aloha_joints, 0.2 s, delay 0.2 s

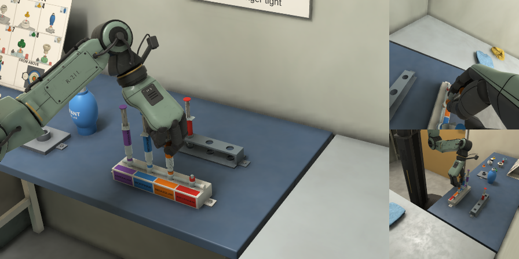R joints 33 4 107 -28 -101 84, 414 -317 135, 21 7 -98, -52 -84 -17, 9, tips 20 41 148, 30 68 149, 8 69 150, -13 51 67. Torso joints 779. Base. Camera -734 -680 903, 82 21 -52, 22 -97 -5
[0.580, 0.073, 1.863, -0.484, -1.771, 1.471, 0.08, 0.020, 0.041, 0.148, 0.030, 0.068, 0.149, 0.008, 0.069, 0.150, -0.013, 0.051, 0.067, 0.779, 0.000, 0.000, 0.000]

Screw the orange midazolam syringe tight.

[0.551, 0.142, 1.778, -0.518, -1.915, 1.779, 0.00, 0.021, 0.054, 0.144, 0.029, 0.062, 0.147, 0.008, 0.060, 0.146, -0.013, 0.051, 0.067, 0.779, 0.000, 0.000, 0.000]
